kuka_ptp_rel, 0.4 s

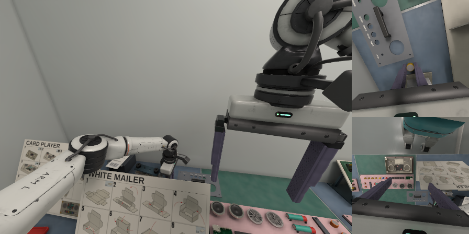R joints 129 24 -94 98 -53 97 -104, 367 -63 1179, 0 0 -100, 0 100 0, 128. L joints 85 21 -108 56 -83 70 -56, 589 192 814, 0 0 -100, -100 1 0, 25. Torso joints 382. Base. Camera 159 28 1388, 88 28 -38, 30 -95 0

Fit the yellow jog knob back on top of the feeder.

L: PTP_REL {A1 3.95, A2 1.75, A3 0.97, A4 3.55, A5 0.78, A6 3.50, A7 1.29}
L: GRIP(0.0)
